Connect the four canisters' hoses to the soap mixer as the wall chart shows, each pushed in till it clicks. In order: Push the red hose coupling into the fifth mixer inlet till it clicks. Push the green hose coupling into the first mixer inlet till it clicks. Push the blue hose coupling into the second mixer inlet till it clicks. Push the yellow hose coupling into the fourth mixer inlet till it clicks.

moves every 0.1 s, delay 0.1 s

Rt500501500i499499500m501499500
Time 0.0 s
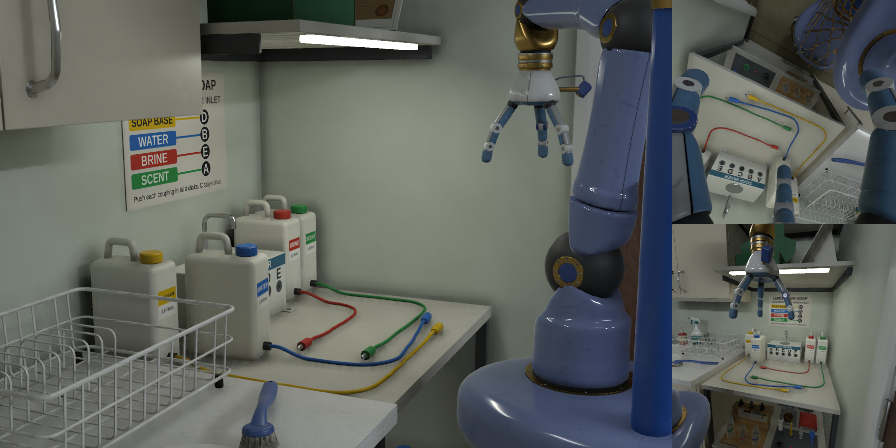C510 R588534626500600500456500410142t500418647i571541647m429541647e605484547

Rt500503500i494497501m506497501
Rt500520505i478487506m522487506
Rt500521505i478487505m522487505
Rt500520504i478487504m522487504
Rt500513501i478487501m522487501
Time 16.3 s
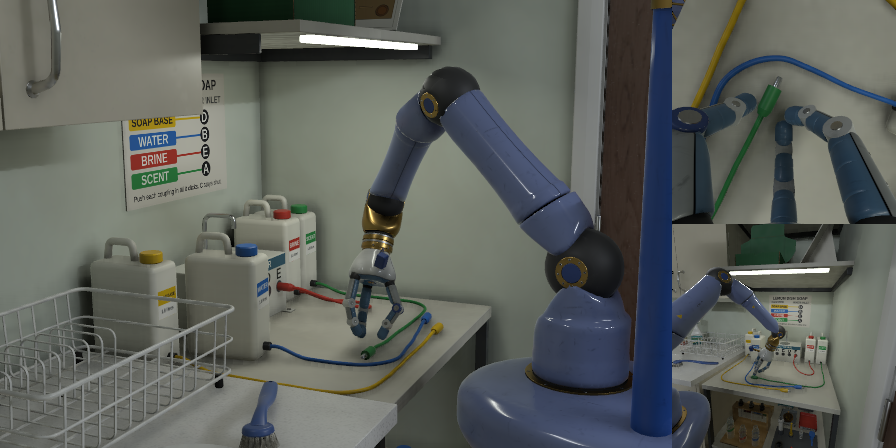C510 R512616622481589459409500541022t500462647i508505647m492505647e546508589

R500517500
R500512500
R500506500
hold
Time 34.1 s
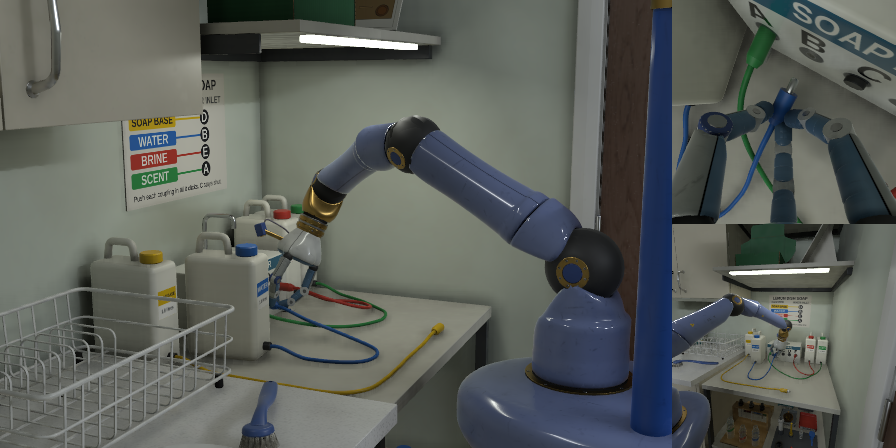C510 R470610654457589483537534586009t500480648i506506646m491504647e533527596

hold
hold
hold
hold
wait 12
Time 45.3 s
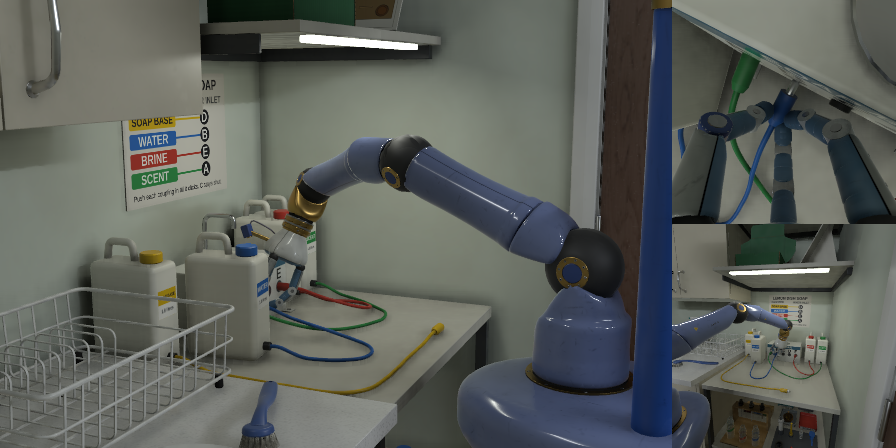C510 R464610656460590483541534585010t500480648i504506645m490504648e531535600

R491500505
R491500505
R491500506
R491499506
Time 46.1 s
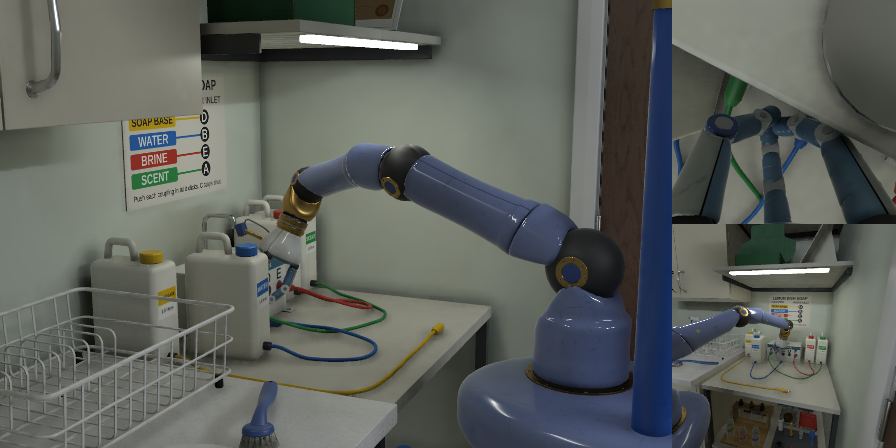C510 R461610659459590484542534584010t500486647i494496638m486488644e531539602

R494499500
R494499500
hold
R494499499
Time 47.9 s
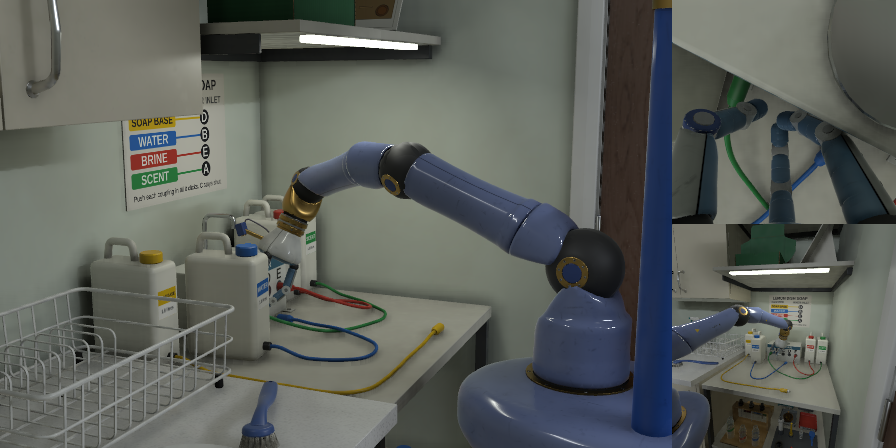C510 R461610658458590484542534584015t500470646i505503647m490504647e531537601

Ri524507508
Ri525505506
Ri521501503
Ri515497500
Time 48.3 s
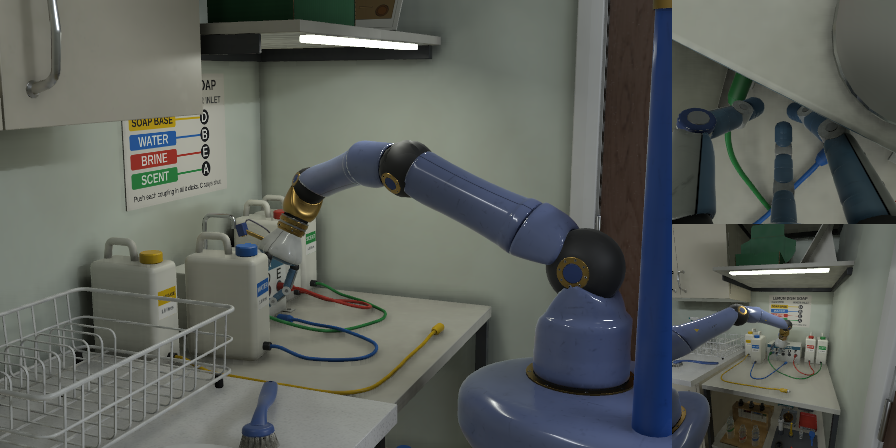C510 R461610657458590485542534584020t500470646i512505651m491505647e531537601

Ri512496499
hold
hold
R498492506
R502486509500498500500
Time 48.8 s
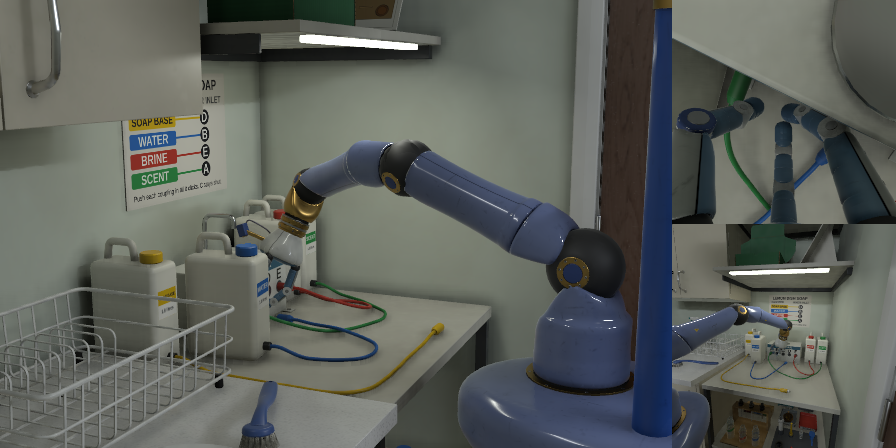C510 R462609658458589485542534584017t500470646i509500648m491505647e531536601

R506486508503499506500e505485496
R509489505505501512500i514500501e508471489
R510493502505501512500i510499500
R510496502504501509500i508499499
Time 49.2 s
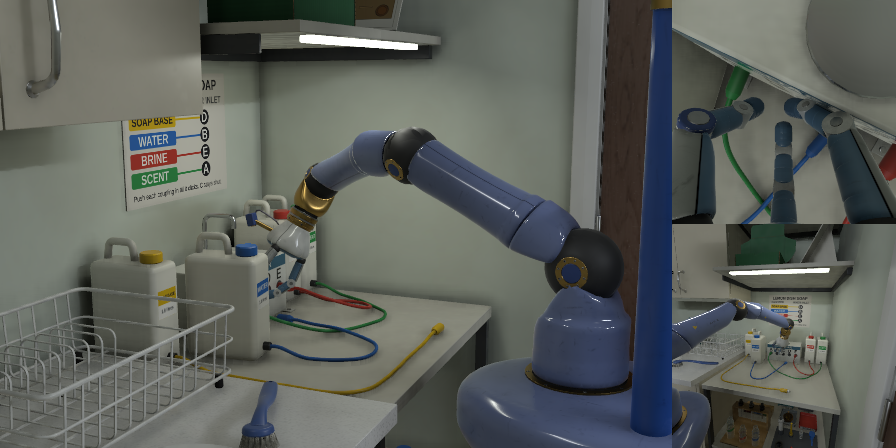C510 R464604661447584490539535585024t500470646i519500649m491505646e535526598

Ri504499499
R502500499501500501500
hold
hold
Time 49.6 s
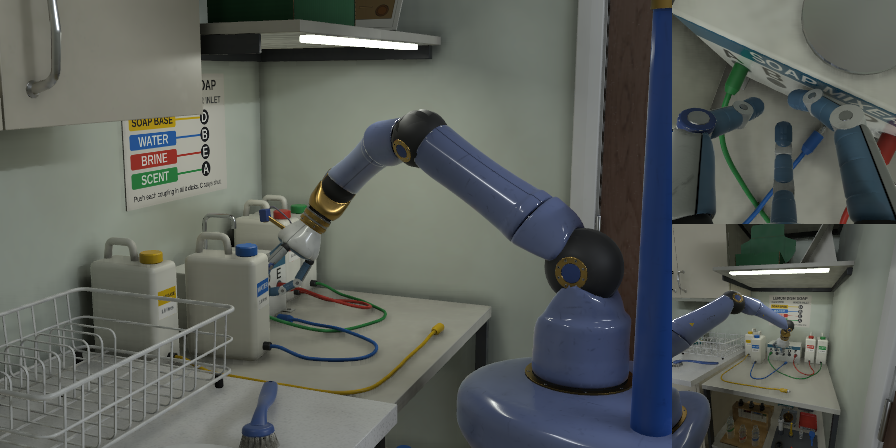C510 R466604661442581493538534586028t500470646i525499648m491505646e536524597

Rt500493500i496507500
Ri487506499
Ri485505499
Ri488501499
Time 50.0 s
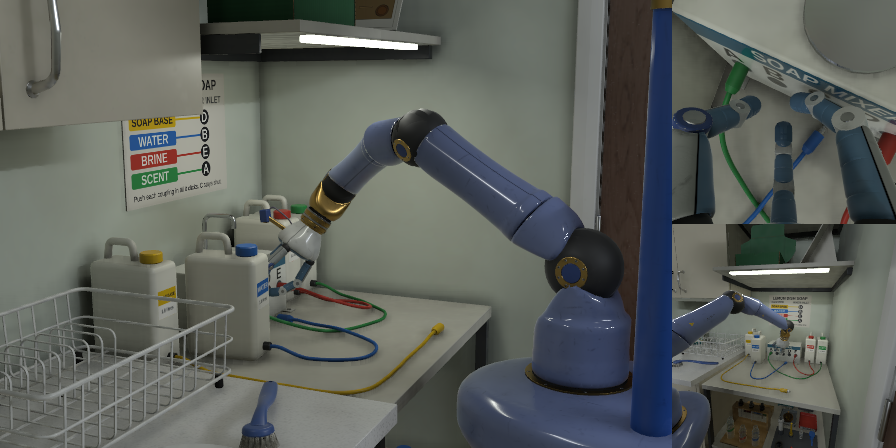C510 R466604661442581493538534586026t500463646i515505647m491505646e536524597

hold
hold
hold
hold
hold
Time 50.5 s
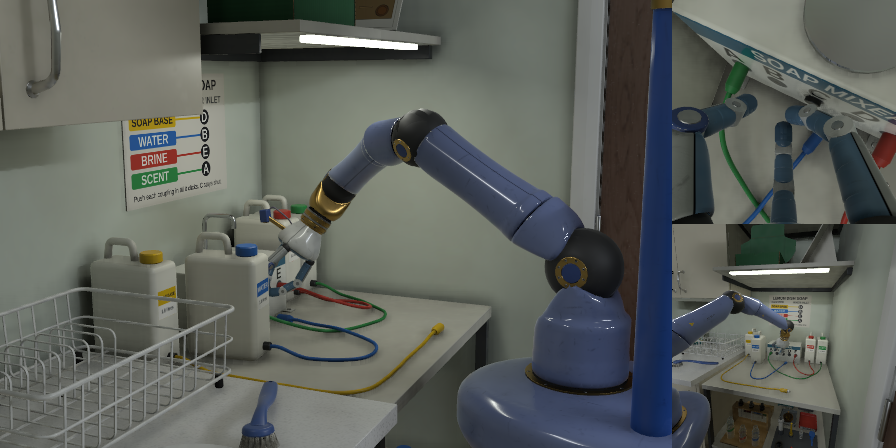C510 R466604661442581493538534586022t500463646i509505647m491505646e536524597

R504501504502502498500
R509504508505505495500
R514507512510509491500
R518509515514513488500
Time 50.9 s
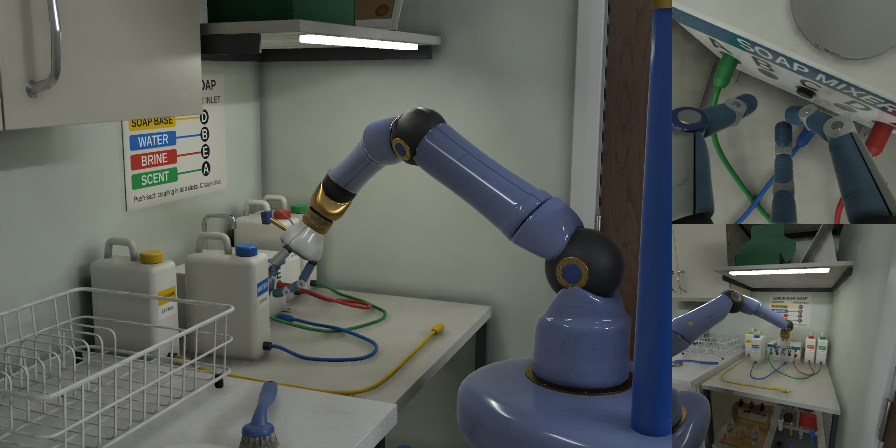C510 R470606665448585503546525585022t500463646i509505647m491505646e535522594

R518508515515514488500
R515507514513512489500
R512507512509508493500
R510507509505504496500
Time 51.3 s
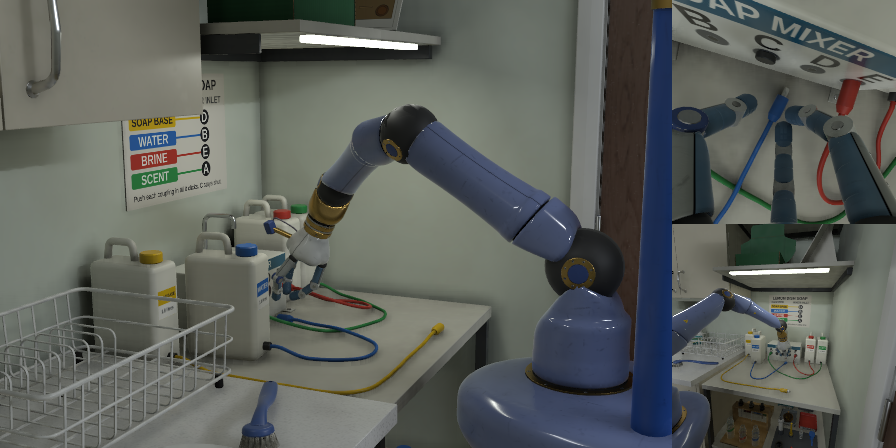C510 R477610672463589527562501578022t500463646i509505647m491505646e530522586

R506504505
hold
hold
R501507500500499500500
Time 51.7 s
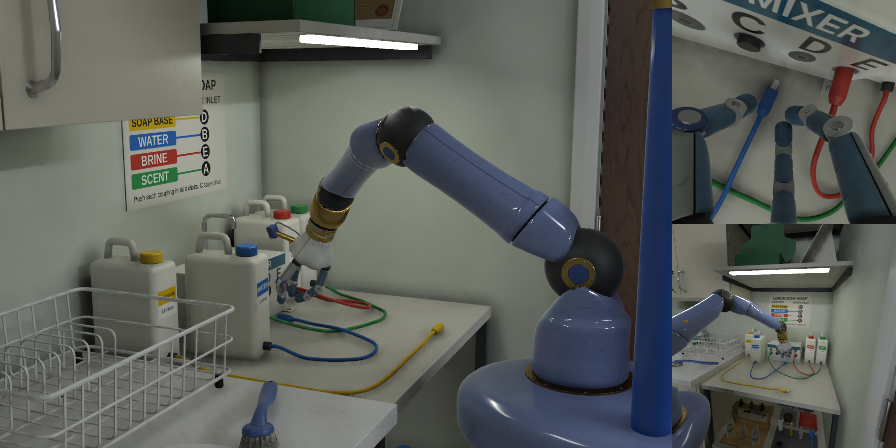C510 R478611673465589528562500578022t500463646i509505647m491505646e530522586

R501515501500498500500
R500520501
R500520500500499500500
R500517500
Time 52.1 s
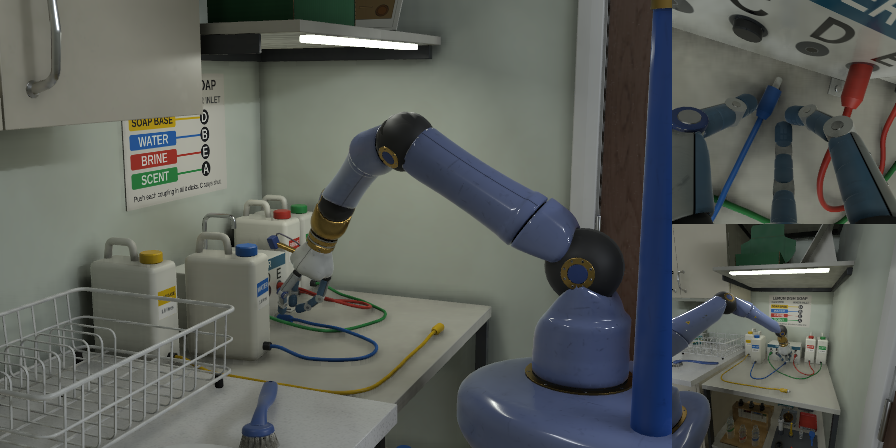C510 R478618673464589528561500579022t500463646i509505647m491505646e529525589

R500512501
R500506500
hold
hold
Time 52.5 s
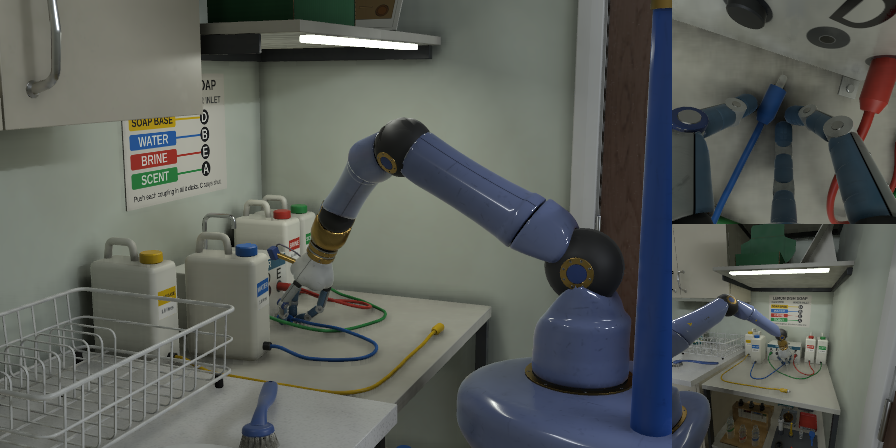C510 R478622673464589528561500579022t500463646i509505647m491505646e529527590

hold
Rt500510500i496498498m504498499
Rt500514503
Rt500515502i497499499
Rt500517500
Rt500520497
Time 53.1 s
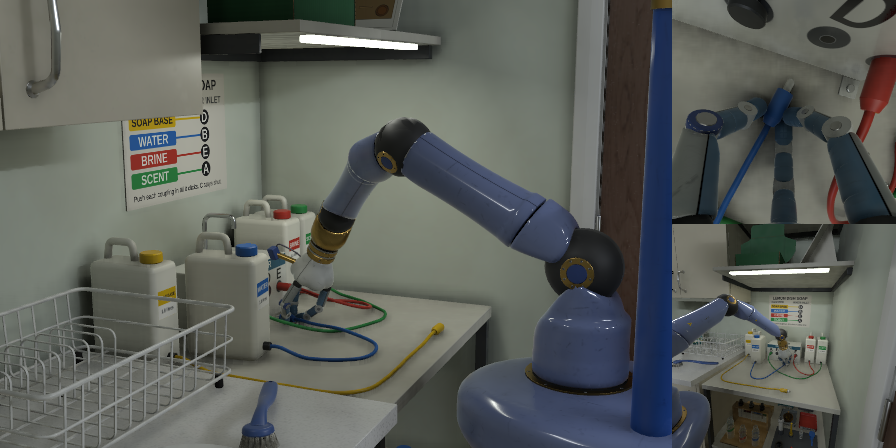C510 R478622673464589528561500579012t500476649i507505646m493505647e529527590

Rt500521495i496497498m503497498
Rt500524492i495493496m504493496
Rt500529487i493487494m505487494
Rt500532481i491481491m506482491
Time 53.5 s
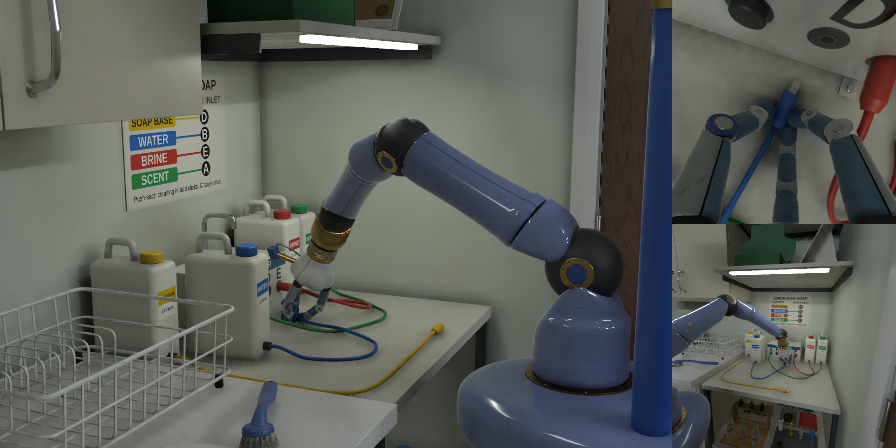C510 R478622673464589528561500579012t500483650i507510647m493510647e529527590

Ri490476488m508477489
Ri489476487m510476487
hold
R500499499
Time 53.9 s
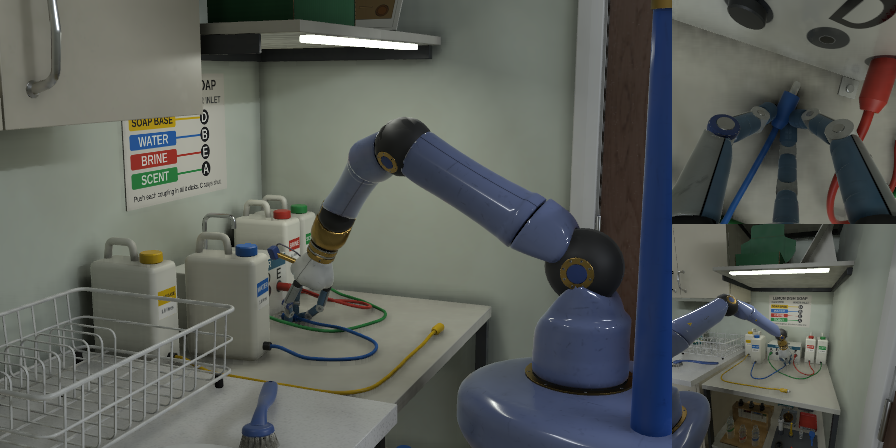C510 R478622673464589528561500579011t500483650i507510647m493509647e529527590

R500491497500499500500e499496494
R499482492500498500500
R494478481500494500500
R488479471500489501500
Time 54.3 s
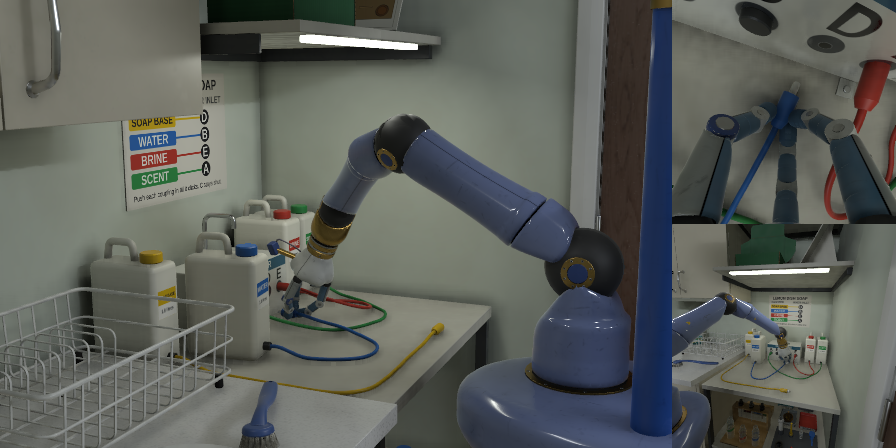C510 R478617670463589527559500581011t500483650i507510647m493509647e530522586

R484483466500486501500
R483488465500486500500
R487492472500491500500
R491495481
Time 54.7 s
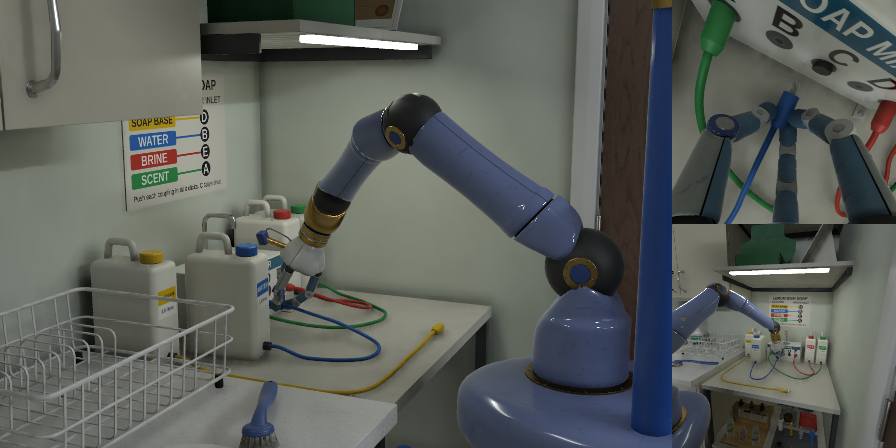C510 R471610655458588520542500591011t500483650i507509647m493509647e532515580

R496497490
hold
hold
R500500501
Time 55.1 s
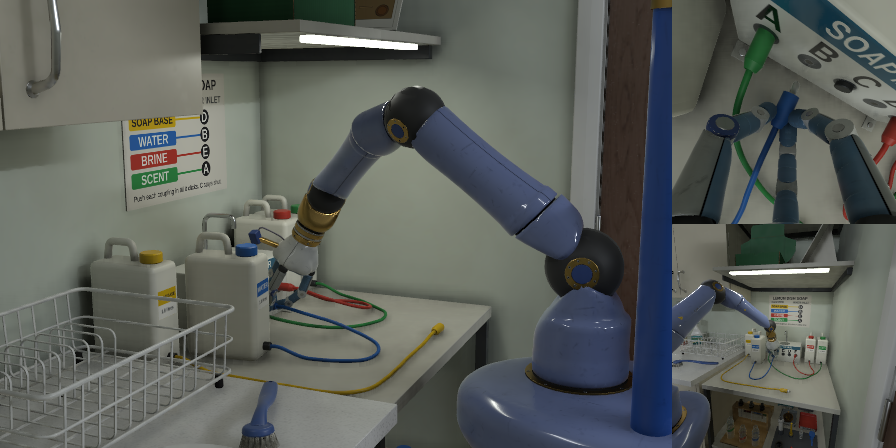C510 R469609652458588519541500591011t500483650i507509647m493509647e532514578

R499500501500499500500
R496500502
R493500504500500501500
R492500505
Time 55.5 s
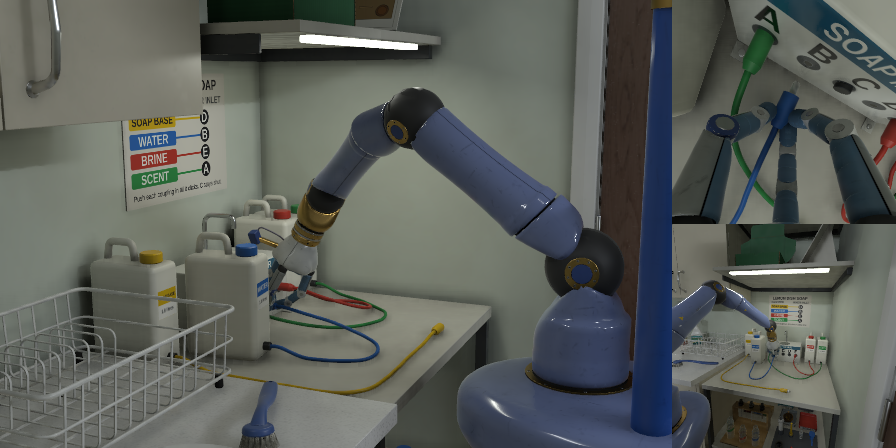C510 R468609653457588519541500591011t500483650i507509647m493509647e532516579

R491499505501500502500
R491499504
R492499504
R493500504
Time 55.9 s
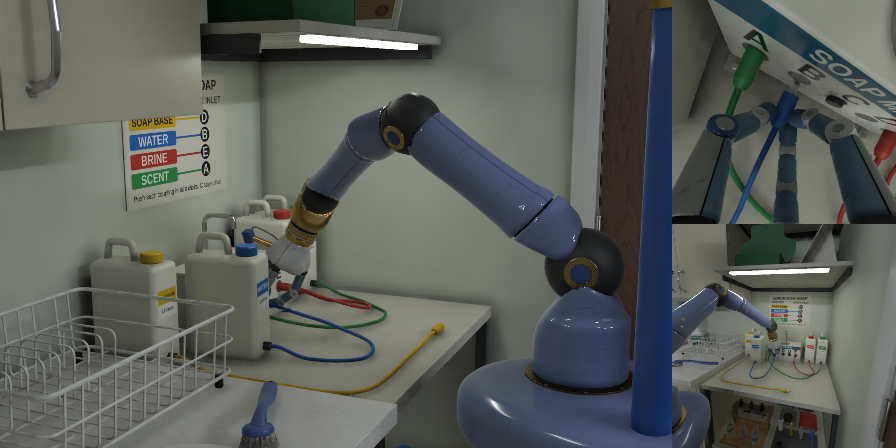C510 R464609655456587520541500591011t500483650i507509647m493509647e530518580

R494500503
R494499503
R494499503
R495500503
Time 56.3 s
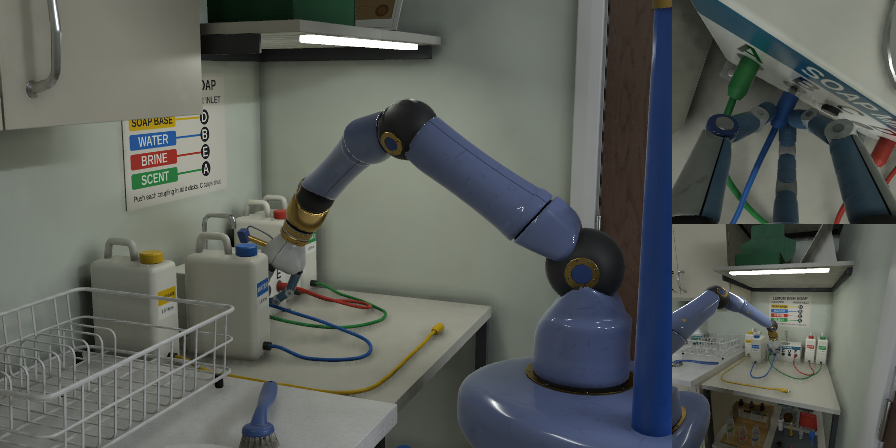C510 R462609656456588519540500591011t500483650i506509647m493509647e529520581

R495499504
R494499504t500510494i498489497m503490497
R494499505t500514491i497485495m505486496
R493500505t500519488i497480493m507482494
